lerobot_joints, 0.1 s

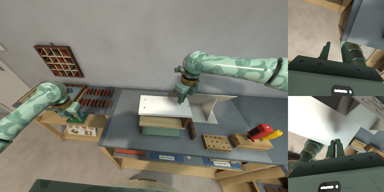R joints 96 33 -101 94 123 -97 51, 475 -155 336, 0 -1 -100, 63 -78 0, 6. L joints 18 55 -17 106 102 -125 67, 386 403 237, 1 0 -100, 0 -100 0, 36. Torso joints 494. Base. Head 5 46. Camera 106 6 733, 70 6 -72, 8 -100 0
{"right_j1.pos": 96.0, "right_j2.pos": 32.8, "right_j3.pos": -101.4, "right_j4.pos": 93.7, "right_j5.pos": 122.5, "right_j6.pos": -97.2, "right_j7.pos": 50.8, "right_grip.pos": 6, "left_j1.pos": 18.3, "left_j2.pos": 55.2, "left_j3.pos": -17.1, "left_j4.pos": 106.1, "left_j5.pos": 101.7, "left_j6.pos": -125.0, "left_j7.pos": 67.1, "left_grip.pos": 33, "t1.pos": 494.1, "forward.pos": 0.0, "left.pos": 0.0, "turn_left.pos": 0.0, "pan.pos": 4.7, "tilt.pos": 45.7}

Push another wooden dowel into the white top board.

{"right_j1.pos": 94.7, "right_j2.pos": 23.6, "right_j3.pos": -99.9, "right_j4.pos": 86.7, "right_j5.pos": 122.7, "right_j6.pos": -97.9, "right_j7.pos": 46.8, "right_grip.pos": 0, "left_j1.pos": 18.2, "left_j2.pos": 55.2, "left_j3.pos": -17.1, "left_j4.pos": 106.1, "left_j5.pos": 101.8, "left_j6.pos": -124.9, "left_j7.pos": 67.0, "left_grip.pos": 33, "t1.pos": 494.0, "forward.pos": 0.0, "left.pos": 0.0, "turn_left.pos": 0.0, "pan.pos": 4.6, "tilt.pos": 45.7}
